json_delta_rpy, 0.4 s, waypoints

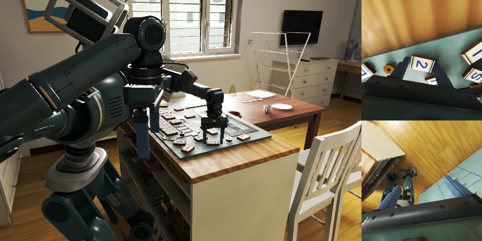R 301 -361 297, 0 0 -100, 0 -100 0, 110. L 469 202 29, 1 0 -100, -100 -5 -1, 63. Base. Camera 403 -843 522, -7 93 -36, 100 7 0

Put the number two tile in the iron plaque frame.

{"right": {"position": {"x": 0.3, "y": -0.1, "z": -0.2}}, "left": {"position": {"x": -0.5, "y": 0.2, "z": 6.4}, "rotation": {"roll": 0.1, "pitch": 0.0, "yaw": -0.5}, "grip": 0.44}}
